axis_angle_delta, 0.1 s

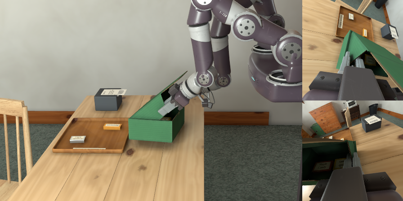R 452 -117 905, 92 -5 -38, -10 -99 -12, 7. L 482 112 942, 71 -25 -66, -13 -96 23, 19. Base. Camera 372 1487 1520, 10 -93 -36, -99 -9 -5

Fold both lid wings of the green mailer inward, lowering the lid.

right position: -0.3 -0.2 -0.7; rotation: -0.96 0.12 0.25 0.3; gripper: 0.6
left position: 0.2 0.2 0.1; rotation: -0.23 -0.21 0.95 0.7; gripper: 1.5
base: 0.0 0.0 0.0
